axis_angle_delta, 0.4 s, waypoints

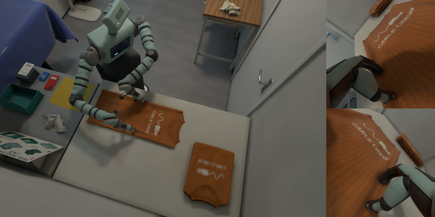R 602 -355 19, -1 0 -100, 87 49 -1, 52, tips 13 7 104, 18 71 105, 3 71 105. L 486 -153 20, 0 0 -100, -87 -50 0, 52, tips 13 -7 105, 18 -71 105, 3 -71 105. Base. Camera 1074 -485 1315, -30 30 -91, 70 72 1

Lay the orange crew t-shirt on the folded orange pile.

right position: 0.0 0.0 -0.2; gripper: 5.2; thumb: 0.0 0.0 0.0; index: 0.0 0.0 0.1; middle: 0.0 0.0 0.0
left position: 0.0 0.0 -0.4; gripper: 5.2; thumb: 0.0 0.0 0.0; index: 0.0 0.0 0.0; middle: 0.0 0.0 0.0
base: 0.0 0.0 0.0
